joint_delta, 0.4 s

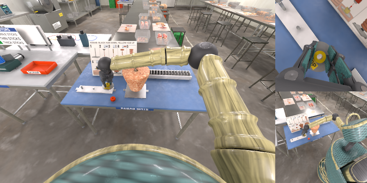R joints 99 5 78 97 75 62 57, 695 308 784, 33 29 -90, 66 -75 0, 32. Torso joints 467. Base. Head 6 47. Camera 130 9 1315, 68 7 -73, 11 -99 0

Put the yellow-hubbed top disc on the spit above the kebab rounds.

R557541539527569532468494 B500500500
